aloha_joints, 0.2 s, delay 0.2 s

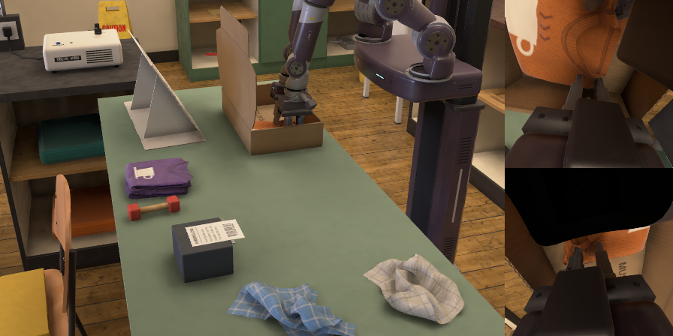R joints -21 31 37 99 48 1 -118, 424 -50 32, 20 9 -98, 98 -1 20, 26. L joints -20 50 3 112 -5 13 -66, 424 64 34, 4 0 -100, -100 -1 -4, 25. Torso joints 739. Base. Camera 984 1673 815, -23 -86 -47, -96 26 -1
[-0.341, 0.879, 0.052, 1.947, -0.079, 0.225, -1.145, 0.26, -0.359, 0.541, 0.640, 1.727, 0.845, 0.016, -2.057, 0.28, 0.739, 0.000, 0.000, 0.000]

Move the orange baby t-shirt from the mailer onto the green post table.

[-0.339, 0.882, 0.049, 1.938, -0.089, 0.226, -1.139, 0.19, -0.363, 0.495, 0.725, 1.687, 0.852, 0.001, -2.063, 0.23, 0.738, 0.000, 0.000, 0.000]
